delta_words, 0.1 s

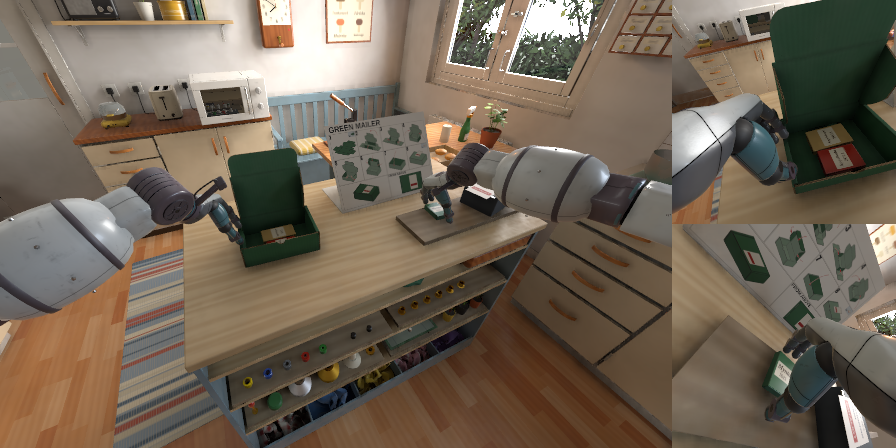R 346 510 748, 29 95 10, -31 0 95, 101, tips 21 -3 153, 30 119 155, 6 119 155. L -275 463 563, 36 92 13, 42 -4 -91, 47, tips 22 -25 153, 31 -93 154, 6 -93 154. Base. Head -19 38. Camera 552, 0 61 79, 100 0 0

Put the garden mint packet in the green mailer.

R left 1 down 3 away 2 tipaway 0 open 1t500500500i500500500m500500500 L down 15 tipaway 0 open 2t499502500i499500500m500501500 B500500500 E500500
